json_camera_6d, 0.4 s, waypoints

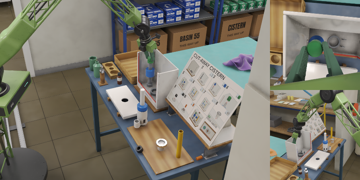R 93 -183 1916, 22 68 70, 69 40 -61, 34. Base. Camera 1908, 0 -83 -56
{"arm": {"position": [0.093, -0.183, 1.916], "rotation": [0.689, -0.619, 0.377, 0.689, 0.398, -0.606], "gripper": 0.034}, "base": [0.000, 0.000, 0.000]}

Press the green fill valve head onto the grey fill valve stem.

{"arm": {"position": [0.093, -0.175, 1.921], "rotation": [0.689, -0.619, 0.376, 0.689, 0.399, -0.606], "gripper": 0.000}, "base": [0.000, 0.000, 0.000]}
